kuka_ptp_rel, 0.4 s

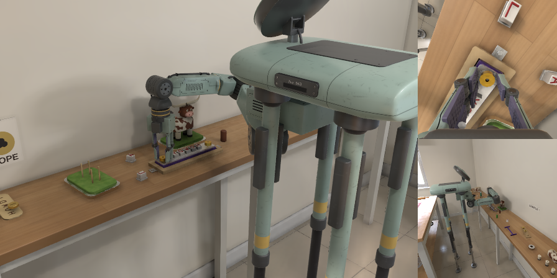R joints 38 97 -74 126 106 -98 -32, 560 162 909, 0 0 -100, 85 53 0, 33. Torso joints 619. Base. Camera -578 923 1554, 70 -60 -40, -65 -76 0

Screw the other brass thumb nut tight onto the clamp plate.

PTP_REL {A1 0.26, A2 1.05, A3 -0.20, A4 -0.02, A5 0.62, A6 0.74, A7 -50.84}
SET_torso({t1 -1.2})
